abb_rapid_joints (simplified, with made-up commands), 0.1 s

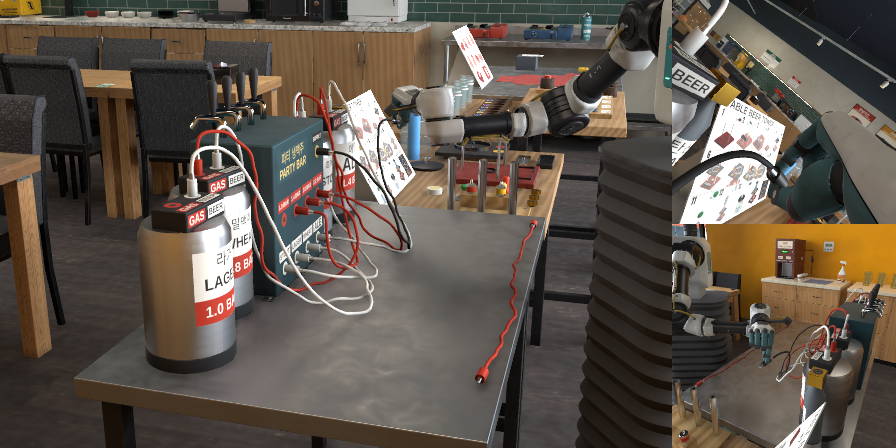R joints 0 50 89 -29 -87 86, 363 -687 240, -4 -67 -74, 11 -74 67, 4, tips 14 33 124, 17 58 126, 6 45 63, -10 43 56, -22 42 51. Torso joints 360. Base. Camera 1090 1313 630, -26 -92 -30, -96 27 0
MoveAbsJ [-0.1,50.5,89.0,-28.9,-87.1,85.8], v10, fine, tool0;
g_MoveTo 3.6;
Set_thumb [13.8,32.9,124.1];
Set_index [16.6,58.0,125.5];
Set_middle [6.3,45.2,62.6];
Set_ring [-10.2,43.1,56.2];
Set_little [-22.0,41.9,50.9];
Set_torso [360.0];
Set_base [0.0,0.0,0.0];

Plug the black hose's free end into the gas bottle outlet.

MoveAbsJ [3.2,57.6,84.6,-17.7,-80.6,95.3], v500, fine, tool0;
g_MoveTo 0.0;
Set_thumb [17.0,49.2,118.8];
Set_index [18.5,42.6,119.6];
Set_middle [6.3,45.2,62.4];
Set_ring [-10.3,43.3,56.1];
Set_little [-21.6,41.9,50.9];
Set_base [-0.1,0.1,0.0];
